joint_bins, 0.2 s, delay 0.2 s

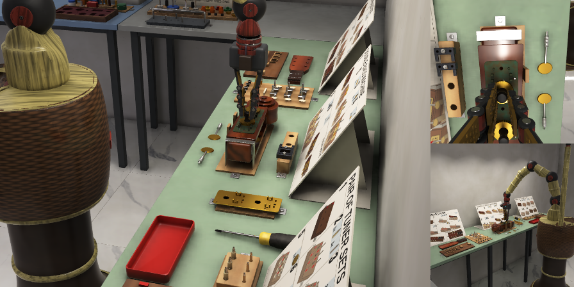R joints 11 16 36 91 0 36 104, 572 -102 129, 0 0 -100, -91 41 0, 15. Torso joints 264. Camera 243 -1487 779, 15 87 -47, 98 -17 0

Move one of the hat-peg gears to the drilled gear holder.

128 126 127 129 128 130 128 0 128
